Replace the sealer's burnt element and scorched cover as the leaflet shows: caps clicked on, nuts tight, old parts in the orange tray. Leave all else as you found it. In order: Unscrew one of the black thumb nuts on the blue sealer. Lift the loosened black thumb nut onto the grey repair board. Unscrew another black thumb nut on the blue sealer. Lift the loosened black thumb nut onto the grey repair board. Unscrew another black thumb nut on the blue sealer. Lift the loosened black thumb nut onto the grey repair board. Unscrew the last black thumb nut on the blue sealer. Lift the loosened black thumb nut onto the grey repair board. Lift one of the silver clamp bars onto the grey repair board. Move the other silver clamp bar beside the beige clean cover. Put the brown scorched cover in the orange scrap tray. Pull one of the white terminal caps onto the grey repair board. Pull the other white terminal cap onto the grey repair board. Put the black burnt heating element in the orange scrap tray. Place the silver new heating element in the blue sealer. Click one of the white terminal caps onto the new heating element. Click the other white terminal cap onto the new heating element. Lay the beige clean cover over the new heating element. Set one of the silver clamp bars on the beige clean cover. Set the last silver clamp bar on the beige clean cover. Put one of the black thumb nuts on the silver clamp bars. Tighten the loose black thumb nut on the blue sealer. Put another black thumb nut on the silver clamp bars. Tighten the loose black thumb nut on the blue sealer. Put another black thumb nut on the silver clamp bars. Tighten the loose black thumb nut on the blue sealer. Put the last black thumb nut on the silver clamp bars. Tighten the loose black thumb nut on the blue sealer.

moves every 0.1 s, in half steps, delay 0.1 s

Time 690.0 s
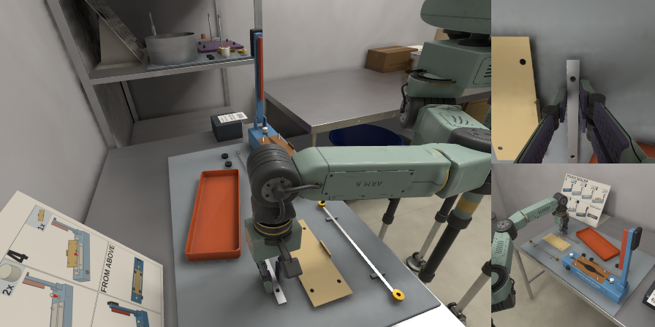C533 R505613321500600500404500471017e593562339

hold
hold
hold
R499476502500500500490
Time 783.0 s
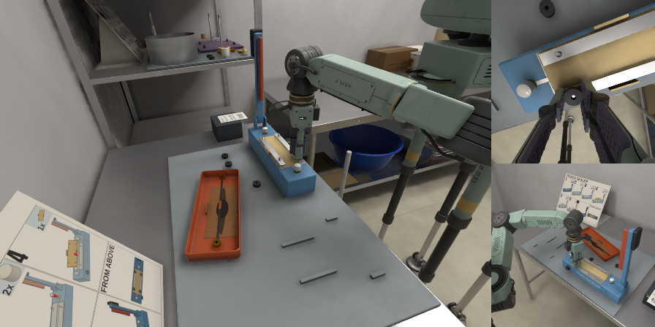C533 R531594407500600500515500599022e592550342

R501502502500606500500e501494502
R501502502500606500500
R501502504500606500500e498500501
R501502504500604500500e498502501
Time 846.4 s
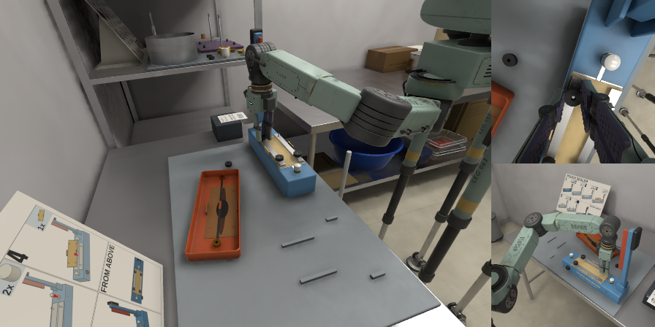C533 R507594436500600500586500550022e560551365

R500498500500524500500
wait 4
R502496501
hold
hold
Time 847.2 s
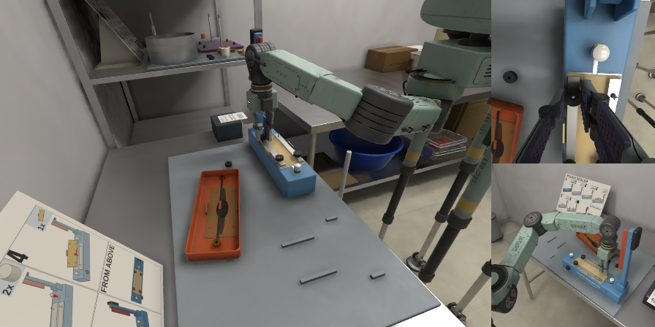C533 R507594436500600500594500533022e560550365

R502496499500458500512
R502496499500416500500
R502496501500398500500
R500500500500396500500
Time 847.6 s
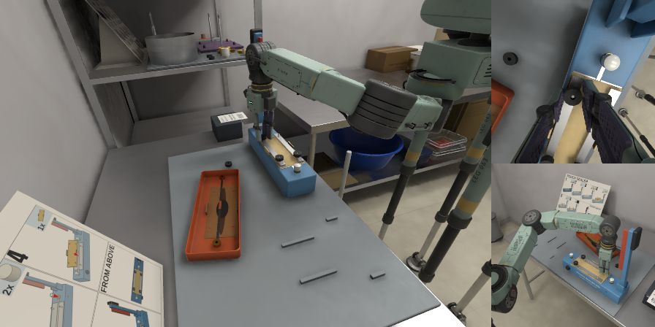C533 R507593437500600500575500567030e561547366

R499500498500398500500
R500500500500398500500e507484502
R500500500500396500500e504496499
R500500500500398500500e502498499
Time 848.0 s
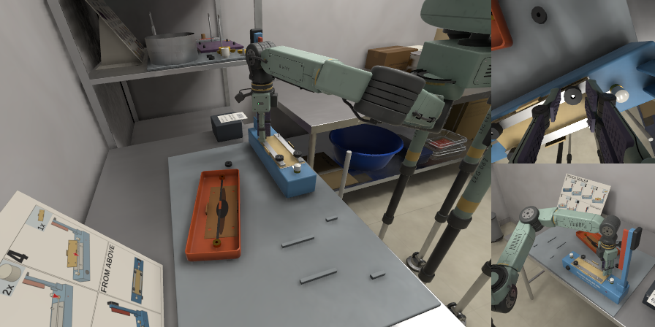C533 R507593437500600500508500600034e563542366

R500500500500398500500e499504498
R500500500500396500500
R500500500500396500500e501500498
R500498500500398500500e499506496
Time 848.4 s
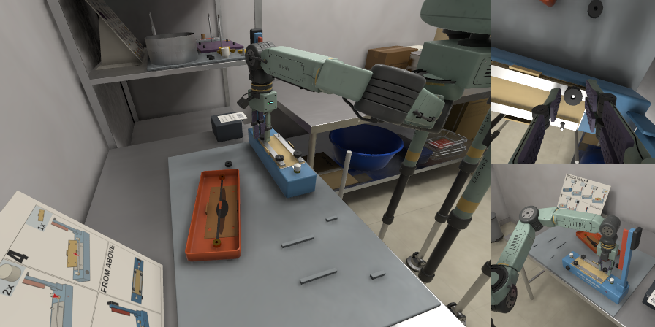C533 R507593437500600500437500578034e563541366

R500500500500398500500e501502498
R500500500500396500500e499504498
R500500500500398500500
R500500500500404500466e509482502
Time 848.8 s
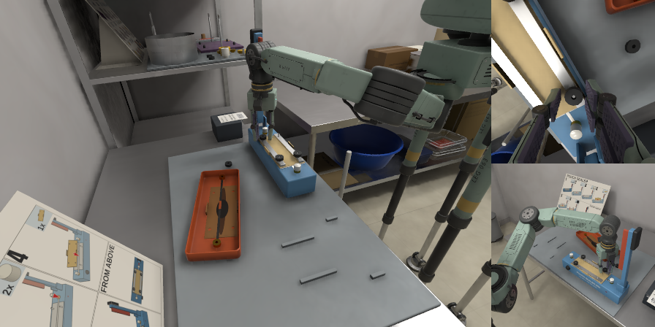C533 R507593437500600500400500504034e563541366

R500500500500438500500
R500500500500482500500
R500500500500536500500
R502500499500580500500
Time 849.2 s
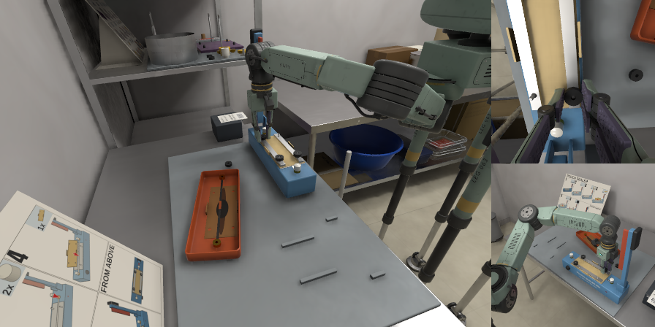C533 R507593436500600500402500481023e564539367

R500500500500602500500
R500500500500604500500
R501500502500602500500e486536496
R502500501500604500500
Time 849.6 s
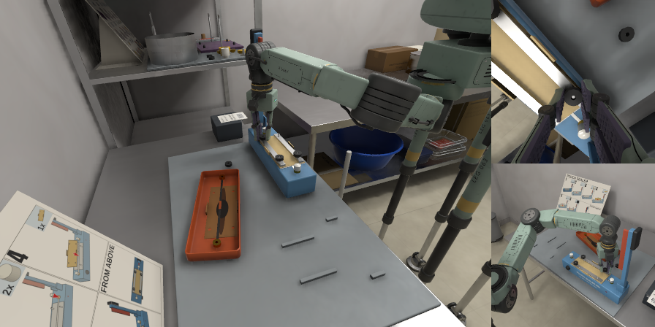C533 R507593436500600500414500551023e562544366

R502500501500602500500
R502500501500602500500
R502498501500602500500e502500499
R502498501500606500500
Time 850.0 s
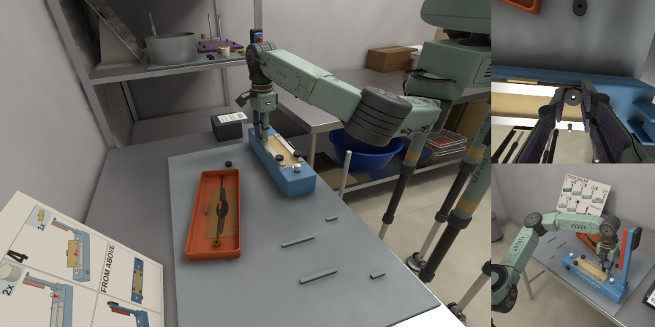C533 R507593436499600500481500598022e560550365

R502498501500604500500e498504501
R502498501499604498500e501492502
R502498501499604498500
R502498501500604500500
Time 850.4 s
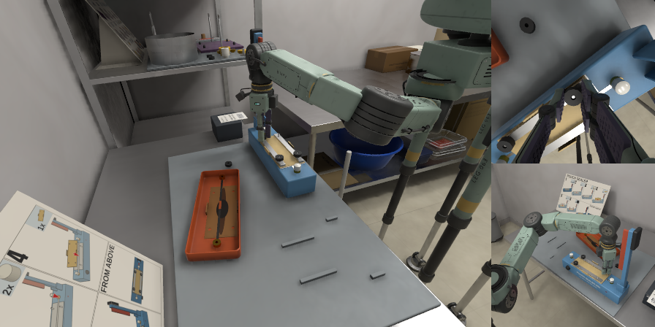C533 R507594436500600500547500588022e560550365

R502498501500602500500e502496499
R502498501500592500512e504484501
R502498499500520500500
R502498499500442500500
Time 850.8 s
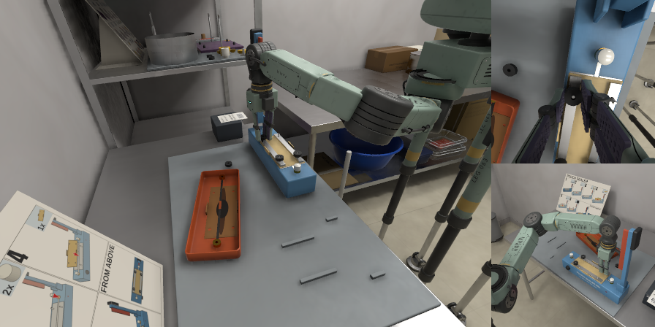C533 R507594437500600500591500542024e560550365

R500498500500402500500
R500500500500396500500
R500500500500396500500
R500500500500398500500
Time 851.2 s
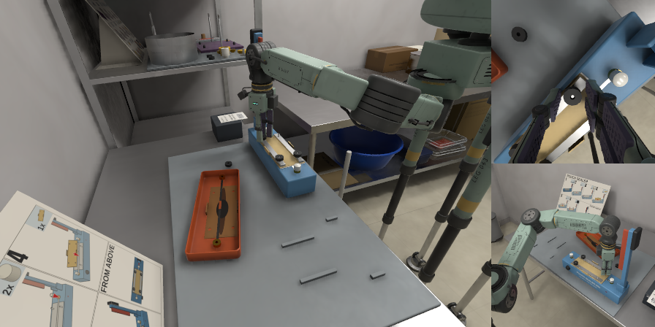C533 R507593437500600500536500593034e563543366

R500500500500396500500e505486503
R500500500500398500500e500502500
R500500500502398499500e502500499
R500498500500398500500e499504498
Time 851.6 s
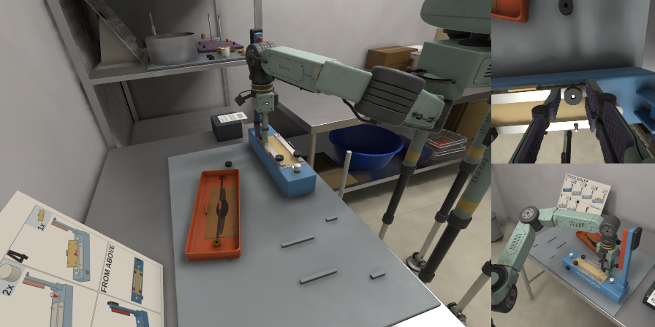C533 R507594437500600500470500596034e563542366

R500498500500398500500
R500502500500398500500e500500500
R502500499500400500500e499506498
R500500500500400500500
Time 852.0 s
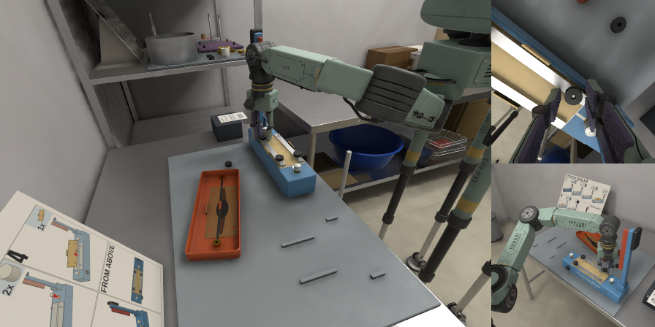C533 R507593436500600500413500549034e563541366

R500500500500396500500e502492501
R500500500500404500466e499504498
R500500500502438499500
R500500500500482500500
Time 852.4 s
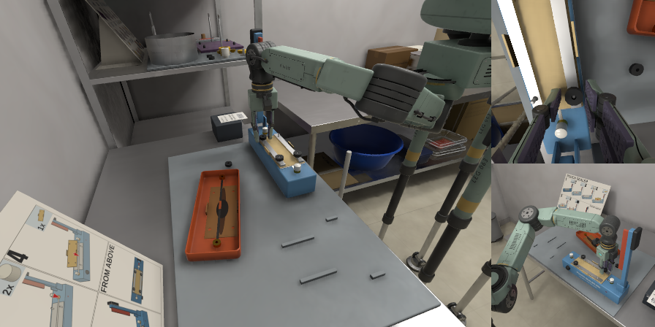C533 R507593436500600500402500481032e564541366

R500500500500536500500
R500500500500580500500
R500500500500600500500
R500500500500602500500
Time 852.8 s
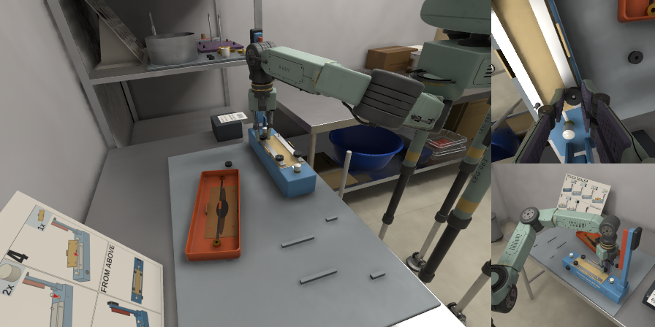C533 R507593436500600500401500515023e563543366

R500500500500602500500e485536498
R501500502500604500500
R501500502500604500500
R501500502500604500500e500500500
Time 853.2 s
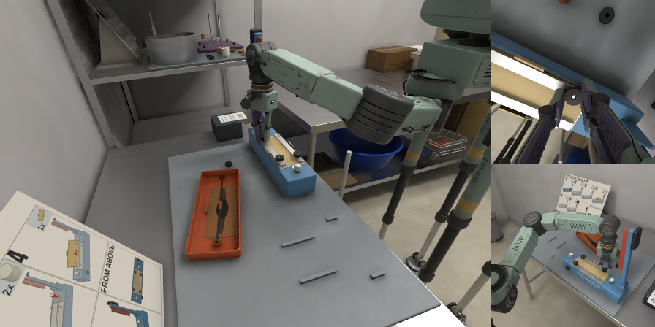C533 R507593436500600500439500579022e560550365

R501500502500602500500
R502500501500602500500
R502500501500602500500e502492501
R502500501500602500500
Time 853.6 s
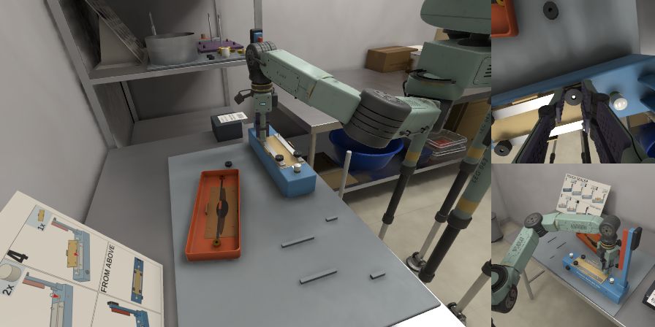C533 R507593436500600500510500600022e560552365

R502500501500604500500
R502500501500604500500e501492502
R502500501498606501500
R502500501498596501500
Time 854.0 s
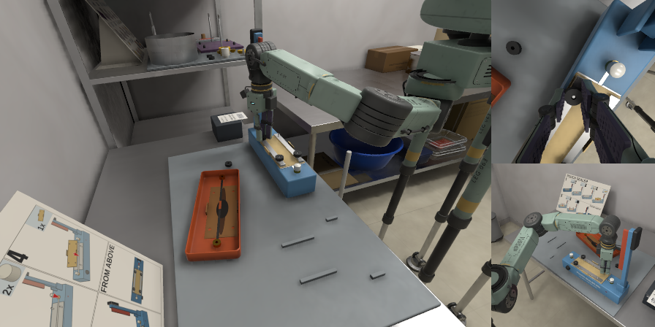C533 R507593436500600500582500558022e560551365

R502500501500562500500
R504500501500524500500
hold
hold
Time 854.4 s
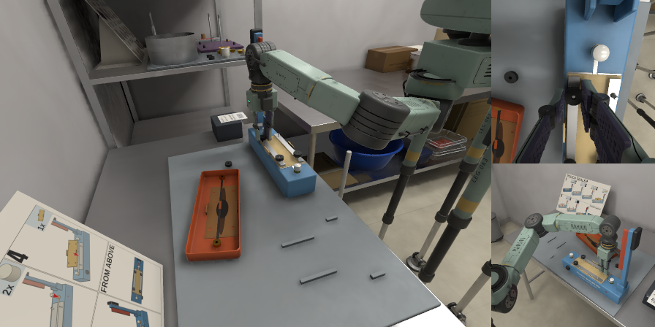C533 R507593436500600500594500533022e559553365

R502500501500458500512
R502500501500416500500
R502500501500396500500
R502500499500396500500
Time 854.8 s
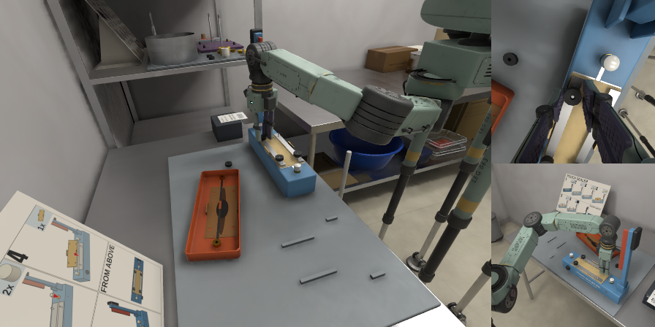C533 R507593437500600500575500566031e560550365

R499500498500396500500
R500500500500396500500
R500498500500398500500
R500498500502398499500e504490501
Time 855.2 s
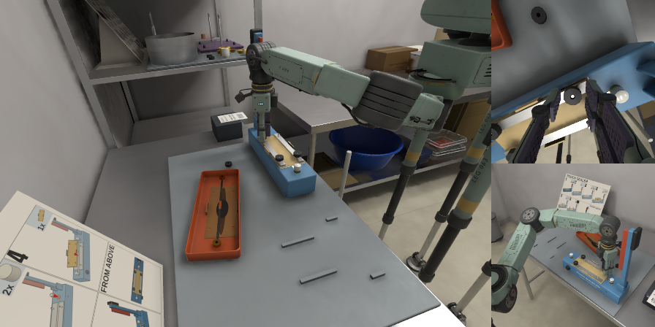C533 R507593437500600500507500600035e562544366

R499500498502398499500e502500499
R499502498500398500500e502494501
R500500500500400500500e500500500
R501498502500396500500e499498502
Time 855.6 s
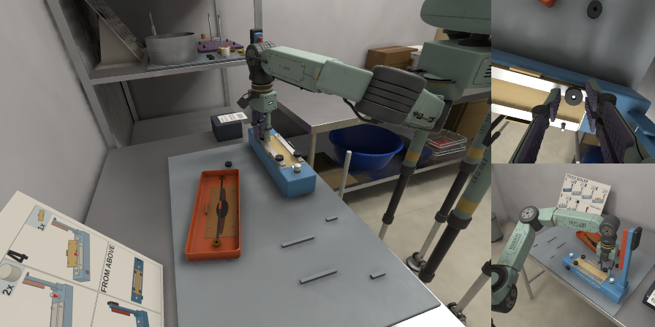C533 R507593436500600500438500578035e564541366

R500500500500396500500e496510499
R500500500500398500500
R500500500502398499500e507484502
R500500500500404500466
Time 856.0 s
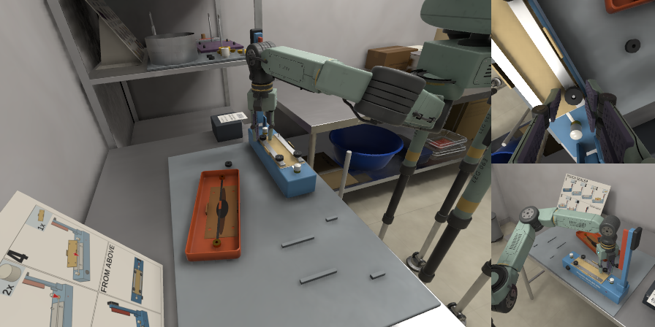C533 R507593437500600500401500514035e563542366

R500500500500438500500
R500500500500480500500
R500500500500536500500
R500500500500580500500
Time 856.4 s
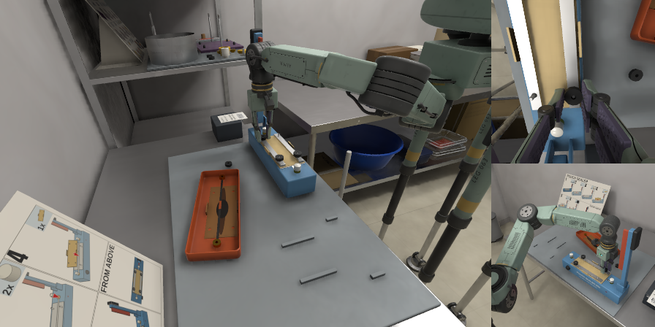C533 R507593437500600500401500487023e565538367

R500500500500602500500
R500500500500606500500
R500500500500604500500e486536496
R500500500500604500500
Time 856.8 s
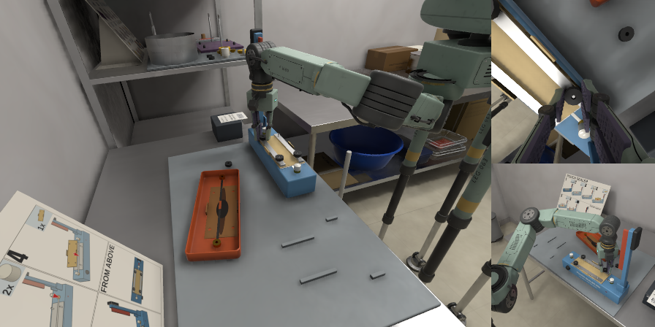C533 R507593436500600500419500558023e562545366

R501500502500604500500
R501500502500602500500
R501500502500604500500e496512499
R501500502500606500500e500500500
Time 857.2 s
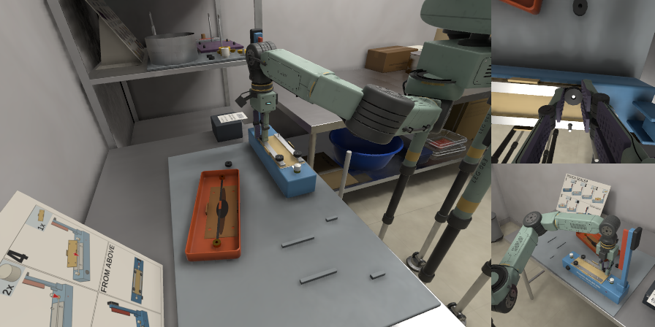C533 R507593436500600500473500596022e560550365

R502500501500602500500
R502500501500606500500e500500500
R502500501500608500500e501494502
R502500501500604500500
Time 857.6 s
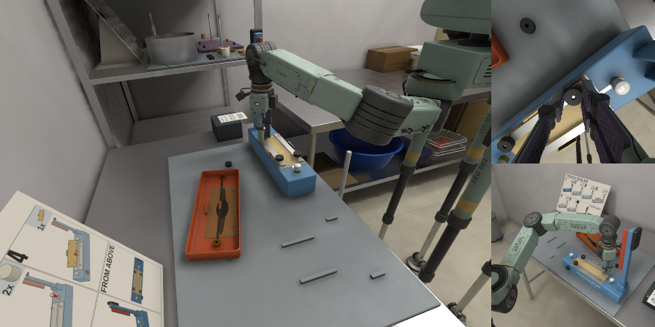C533 R507593437499600500545500589023e560550365

R504500499499608498500e494512502
R504500499498600499500e502492501
R504500499498568501500
R502500501500526500500
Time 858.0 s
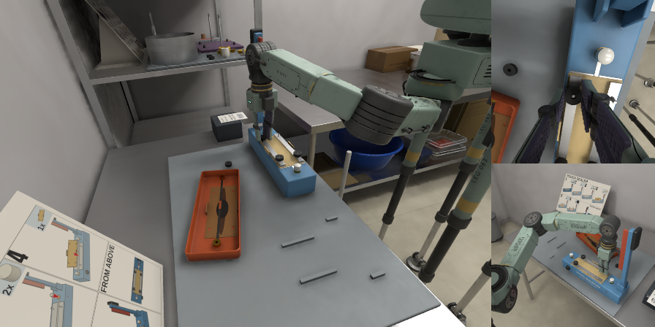C533 R507593436500600500592500539023e560550365

hold
hold
R502500501499502498514
R502498501
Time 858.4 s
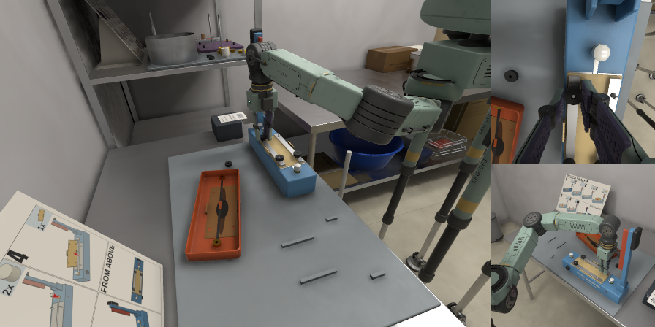C533 R507593436499600500594501534022e560550365

hold
hold
hold
hold
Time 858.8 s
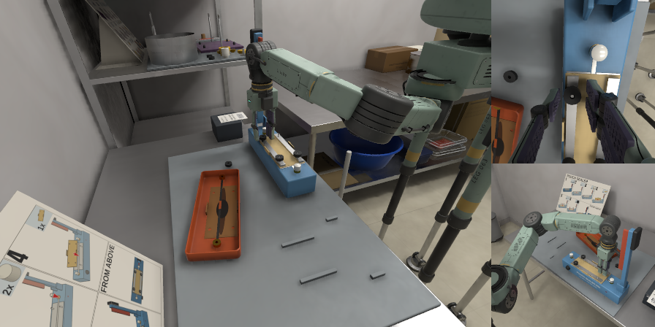C533 R507593437500600500594500533037e560550366

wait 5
R500502500
hold
hold
hold
R498478499
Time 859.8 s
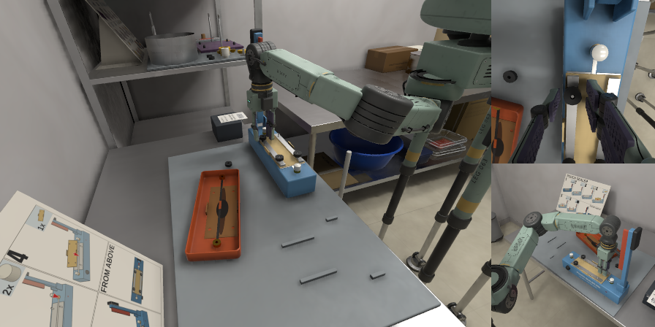C533 R507593437500600500594500533037e560550366

R489458497
R461452488500502500500
R429460479500504500500
R404482472
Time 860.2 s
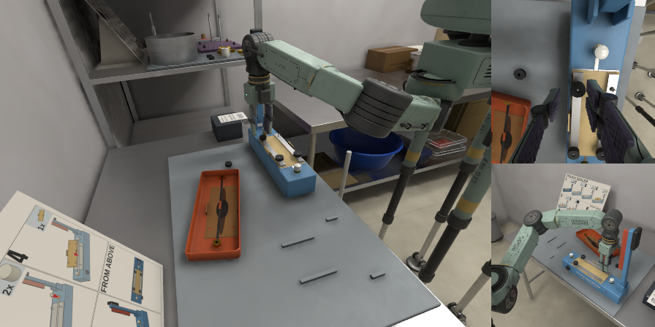C533 R503586435500600500594500533037e559547368

R393504469501502502500
R404542472501504502500
R422570477
R452588485499504502500
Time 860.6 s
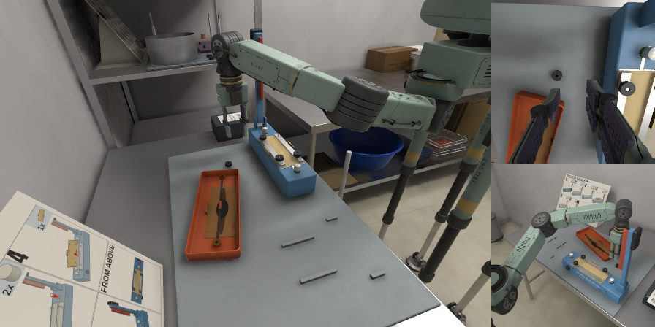C533 R483587429501600501595499530037e552549376

R477590492
R493572498
R498548499
R500524500
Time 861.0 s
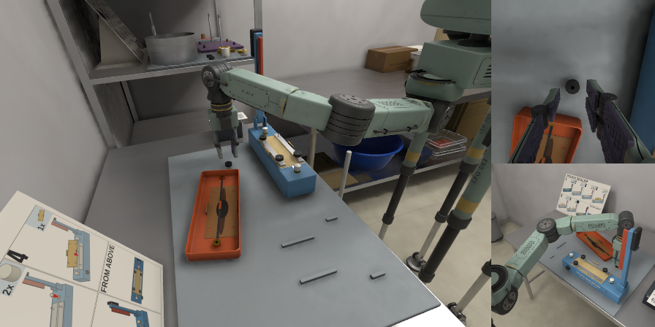C533 R476604427500600500596500529037e550557376

hold
R500500500
hold
R500502500
R499510498
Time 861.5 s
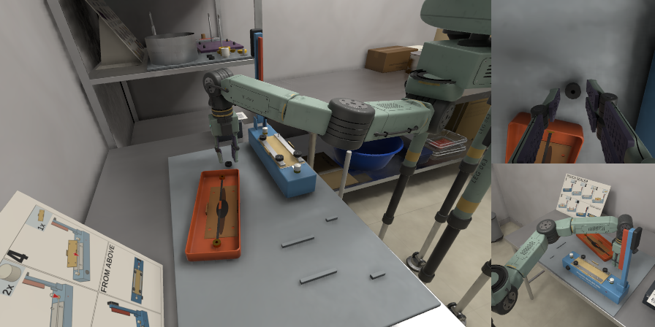C533 R476607427500600500596500529037e550559376

R501518498
R501522498
R500522500
R500516500
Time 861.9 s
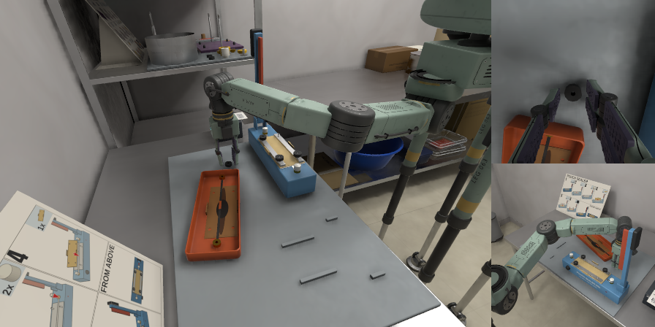C533 R477611427500600500596500529037e550561375

hold
R500500500
R500500500500500500464
hold
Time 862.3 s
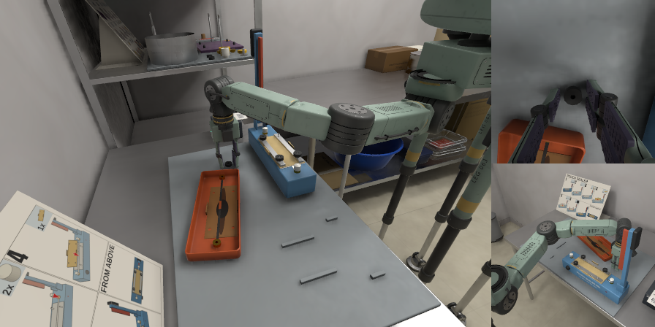C533 R477613427500600500596500529037e550561375

hold
hold
hold
hold
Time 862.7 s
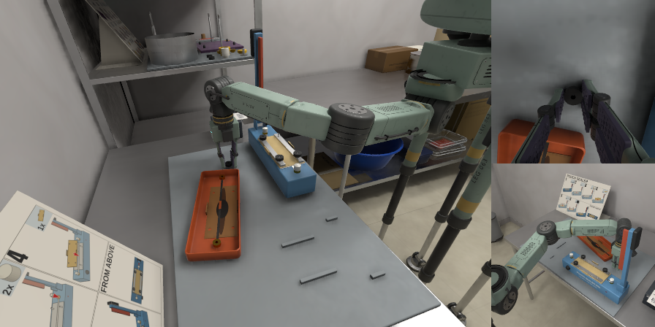C533 R477613427500600500596500529024e550561375

hold
hold
hold
hold
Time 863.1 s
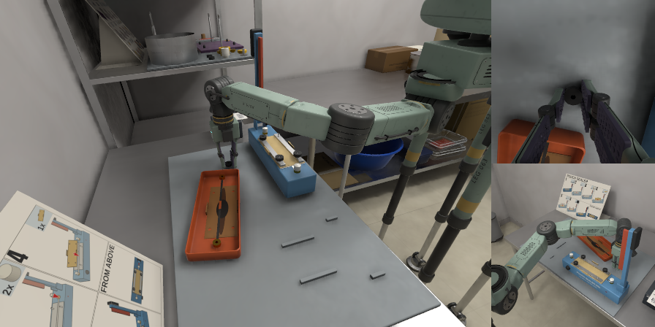C533 R477613427500600500596500529023e550561375

R500476500
R502450501
R515420500500502500500
R529404498
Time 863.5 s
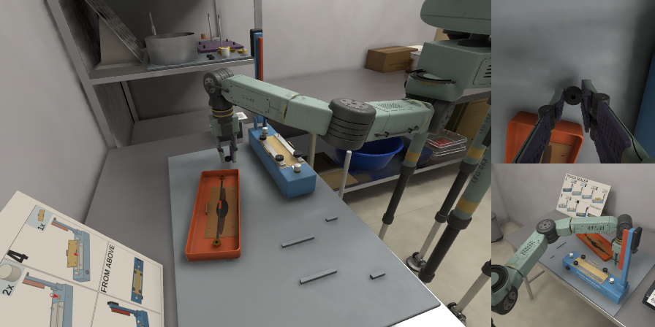C533 R477606427500600500596500529023e550559375

R557402496500502500500
R584418494499502498500
R602450493499502498500
R617474495501502498500
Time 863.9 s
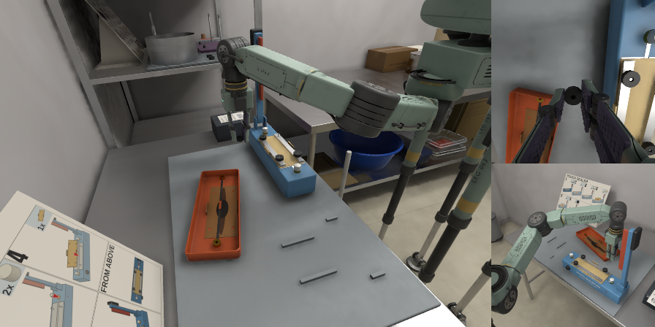C533 R491587426499600500596501527023e556549370

R621492500501502498500
R615500510501502496500
R597508532501502496500
R565512552
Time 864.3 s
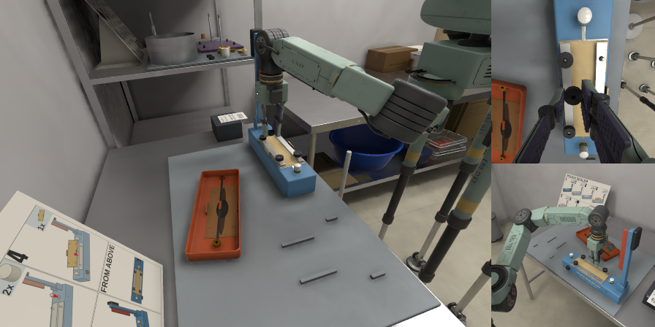C533 R515585427499600500597501526023e569546358

R531514562499502498500
R505512559
R497516540
R497518520502500499500
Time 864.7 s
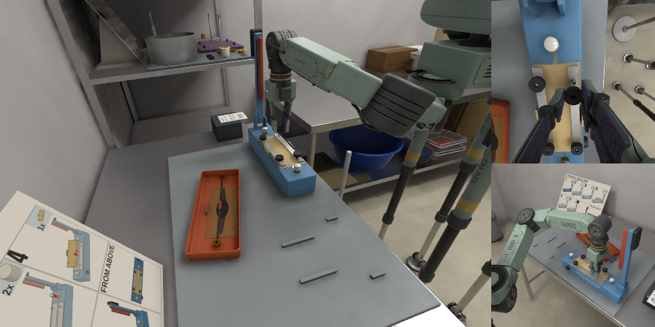C533 R521588439500600499597500524023e566545362

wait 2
R500500500
hold
R500502500
R500508500
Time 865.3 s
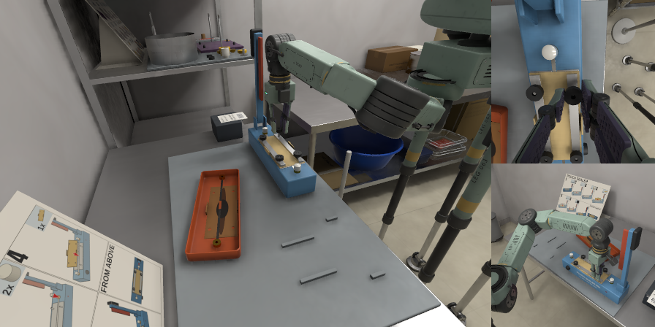C533 R521590441500600500597500524023e564546363

R501514498
R501518498
R500518500
R500512500
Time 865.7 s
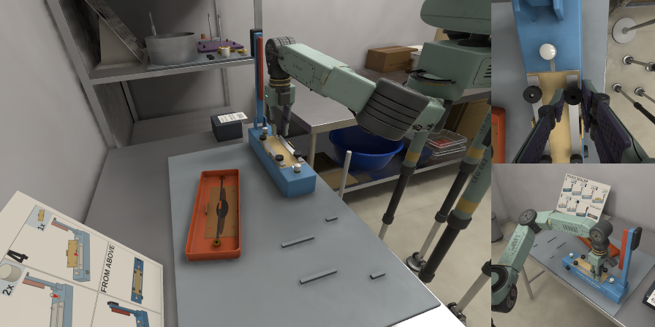C533 R521593440500600500597500524023e564547362

hold
R500504500
hold
R500504500500508500500
R500504500500544500500
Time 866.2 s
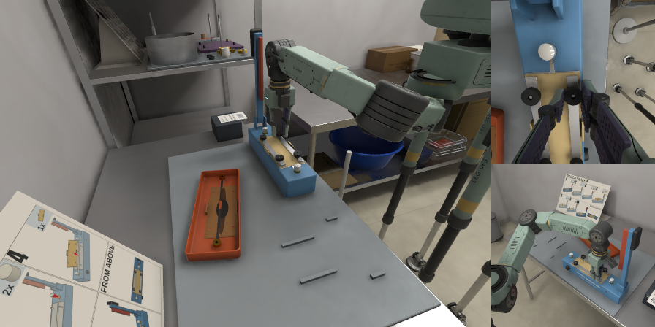C533 R521593440500600500597500524023e564547362

R500504500499584498500
R500504500499600498500e494508502
R500504500500606500500
R502504499500606500500e502492501
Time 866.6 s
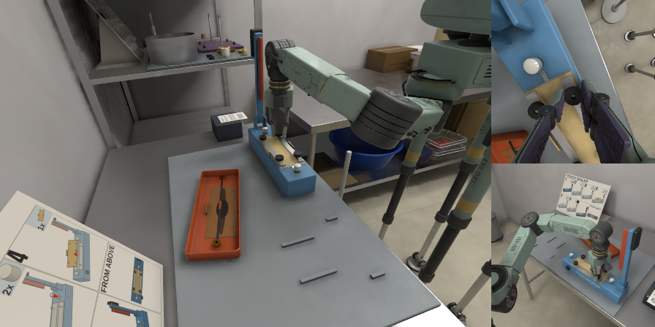C533 R521593440500600500597500475023e563550362

R502504499500608500500
R502504499500606500500e502498499
R502504499499606498500e501496502
R502504499498608499500
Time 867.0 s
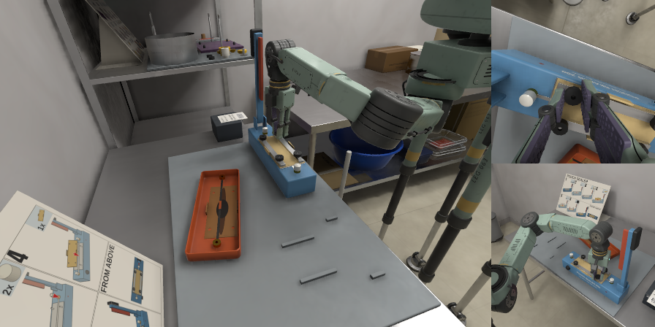C533 R521593441500600501552501415023e563550362

R502504499498606501500e500500500
R502504499500606500500e500500500
R501504498499606498500
R501502498498606499500
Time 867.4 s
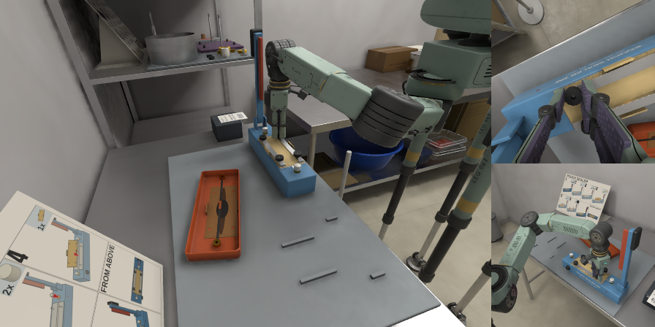C533 R521593441499600501477500403023e563550362

R501502498498594501512e494518500
R501502498500520500500e512470499
R501502498499444498500
R501502498498406499500
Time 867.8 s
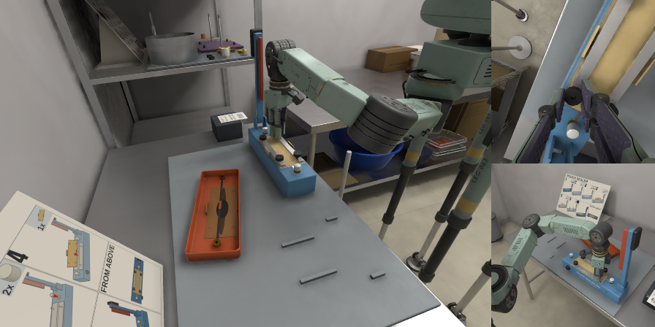C533 R521593441500600501431500428023e562552362

R499500498498398501500
R500500500500396500500e513472500
R500500500500396500500
R500500500500398500500
